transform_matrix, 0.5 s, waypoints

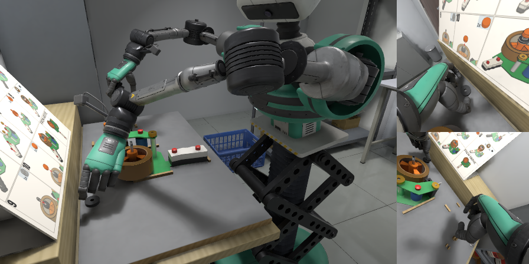R 519 -241 152, 1 0 -100, 92 39 1, 14, tips 17 26 106, 17 67 107, 7 44 74, -10 40 66, -21 39 60. L 649 93 59, 36 -12 -92, -34 -94 -1, 37, tips 15 -11 113, 15 -83 114, 7 -44 74, -10 -40 66, -21 -39 60. Base. Camera 587 643 440, -33 -84 -43, -93 36 -1
right matrix: -0.389 0.921 0.012 0.519 0.921 0.389 -0.001 -0.241 -0.006 0.010 -1.000 0.152; gripper: 0.014; thumb: 0.017 0.026 0.106; index: 0.017 0.067 0.107; middle: 0.007 0.044 0.074; ring: -0.010 0.040 0.066; little: -0.021 0.039 0.060
left matrix: 0.868 -0.343 0.360 0.649 -0.320 -0.939 -0.122 0.093 0.380 -0.009 -0.925 0.059; gripper: 0.037; thumb: 0.015 -0.011 0.113; index: 0.015 -0.083 0.114; middle: 0.007 -0.044 0.074; ring: -0.010 -0.040 0.066; little: -0.021 -0.039 0.060
base: 0.000 0.000 0.000

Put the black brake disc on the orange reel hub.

right matrix: -0.389 0.921 0.011 0.519 0.921 0.389 -0.002 -0.241 -0.006 0.010 -1.000 0.152
left matrix: 0.867 -0.344 0.362 0.649 -0.321 -0.939 -0.124 0.093 0.382 -0.009 -0.924 0.035; thumb: 0.014 -0.011 0.113; middle: 0.007 -0.044 0.075; ring: -0.010 -0.040 0.065; little: -0.021 -0.039 0.059
